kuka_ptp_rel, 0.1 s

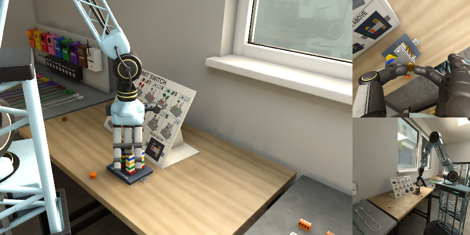R joints 31 22 -40 140 33 27 99, 224 -376 117, 1 0 -100, -95 30 -1, 12, tips 0 -21 158, 30 99 175, 0 15 160, -30 103 173. Torso joints 550. Camera -610 -166 636, 83 -37 -43, -39 -92 3

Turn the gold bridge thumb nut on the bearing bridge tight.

PTP_REL {A1 -2.34, A2 1.17, A3 -2.77, A4 -0.02, A5 2.65, A6 1.00, A7 8.75}
GRIP(0.0)
